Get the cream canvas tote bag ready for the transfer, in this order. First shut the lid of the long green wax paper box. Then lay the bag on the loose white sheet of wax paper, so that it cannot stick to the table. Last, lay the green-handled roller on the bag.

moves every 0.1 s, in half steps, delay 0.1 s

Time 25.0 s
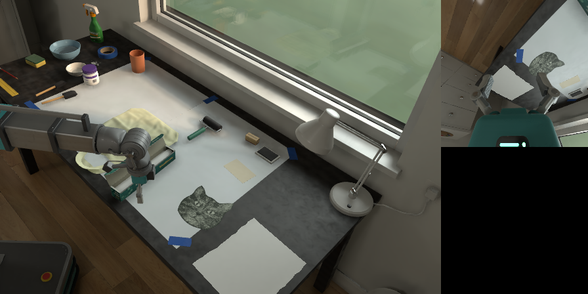C542 R449727449500600500500500600070e424678452

hold
R497500509500502498500
R493500523497504496500
R483500551495510495500
R475498577493514491500
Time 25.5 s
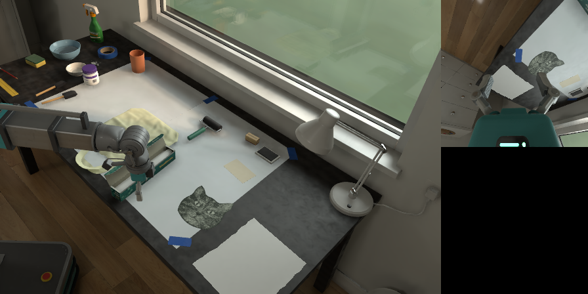C542 R447727455503600498504501600070e421678457

R470498594492518487500
R469496602492520487500
R469496604492520487500
R469496604494520485500
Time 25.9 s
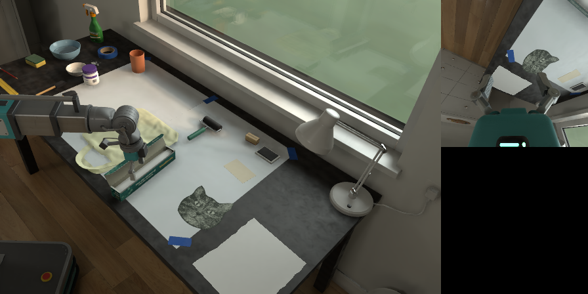C542 R440726476512599491519507598070e410678479

R467494604494520485500
R467494604494518485500
R467494604496518484500
R469492604495518482500
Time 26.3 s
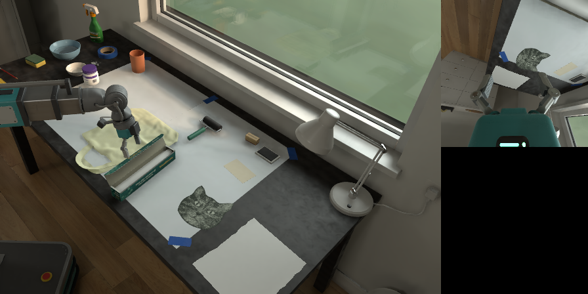C542 R433725499521596484534509594070e399678501

R469492602495518482500
R469492604498520484500
R469490604498520484500
R469488602497518482500
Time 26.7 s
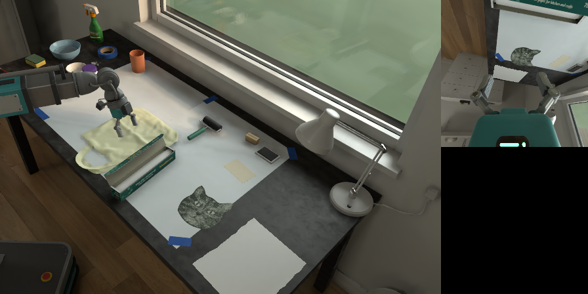C542 R426723522531592476548506587070e389678522

R468488600497516482500
R470490598498516484500
R475492579498514486500
R484494553500510490500
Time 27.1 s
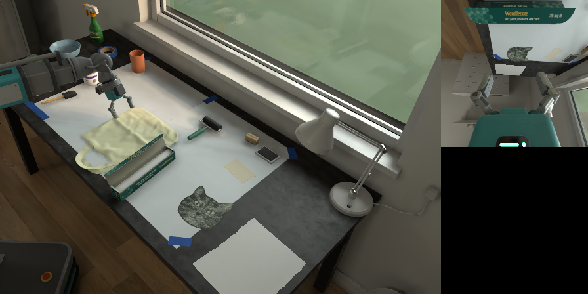C542 R419720542539587470559502581070e381678542

R492496527
hold
R500500500500500500500
R500500498
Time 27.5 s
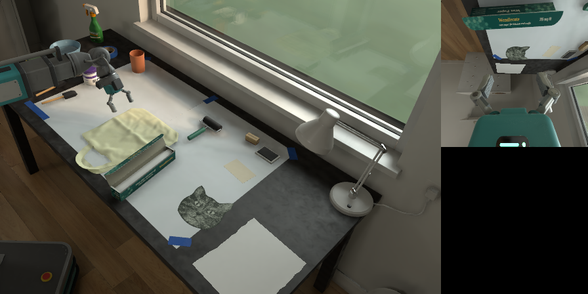C542 R418720546540587470560500580070e379678545

hold
R500502500
R500510500e500510500
R500520500e500520500
R500530500e500532500
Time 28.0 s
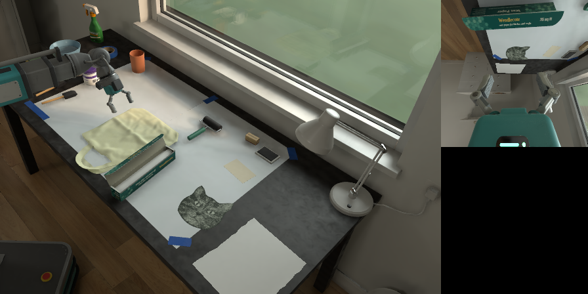C542 R418721546540587470560500580070e379680545

R500540500e502538500
R500550500e502544498
R500558500e506544497
R500556500e504544497
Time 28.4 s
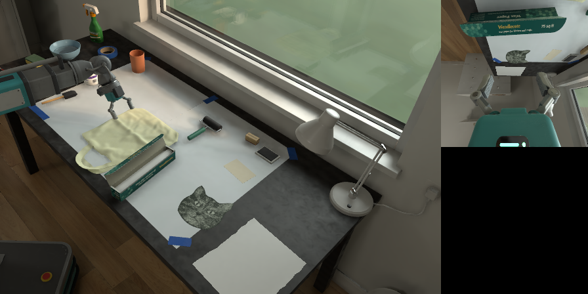C542 R418730546539587470560500580070e380689545

R500554500e502544500
R500552500e500544500
R500552500e500544500
R500554500e502544500
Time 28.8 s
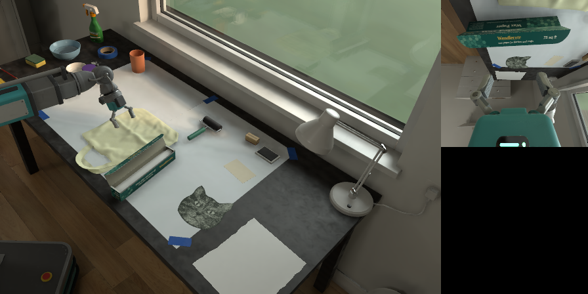C542 R418741546539587471560500580070e380699545

R500554500e502544500
R500554500e500544500
R500552500e500544500
R500554500e500544500
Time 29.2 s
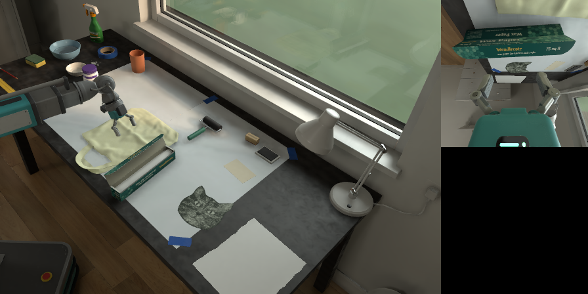C542 R418751546539587471560500580070e380709545

R500554500e500544500
R500554500e500544500
R500552500e500544500
R500552500e500544500
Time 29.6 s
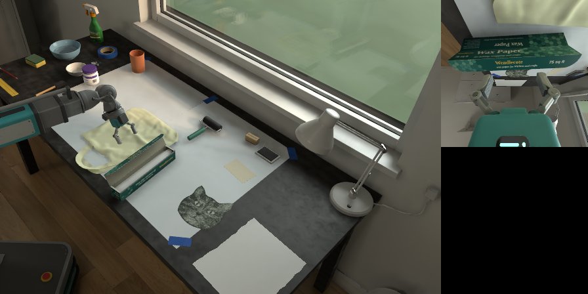C542 R418761546539587471560500580070e380719545

R500554500e500544498
R500554500e500544498
R500548500e498544500
R498540500e494544503
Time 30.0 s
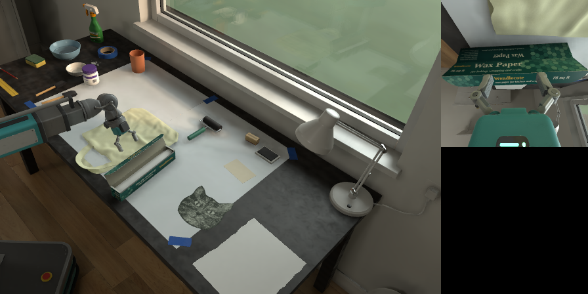C542 R419771546539587471560500580070e380729545

R498528500e496530501
R500512500
hold
hold
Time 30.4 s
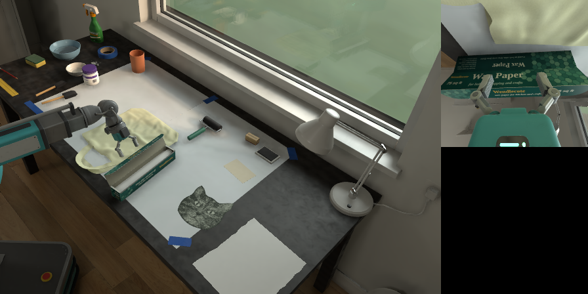C542 R418776546540587470560500580070e379733545

hold
R502500498
R505500495
R513500490
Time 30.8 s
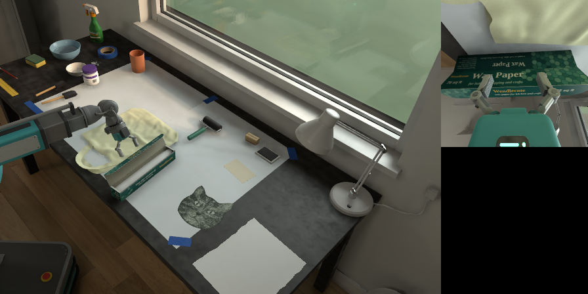C542 R419775545540587470560500580070e380733545

R522500483
R531502477
R537502474502500502500
R538504472503500504500
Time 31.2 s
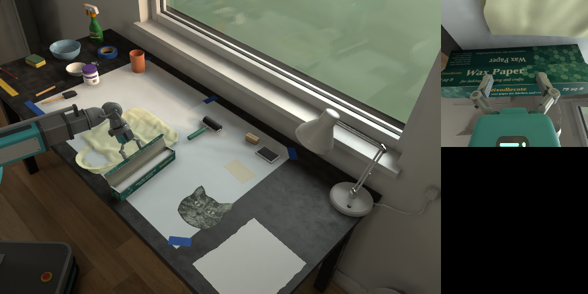C542 R425776541539587470560500580070e386733541

R534510473507500509500
R531516475513500516500
R525518480517500522500
R520518485520500525500
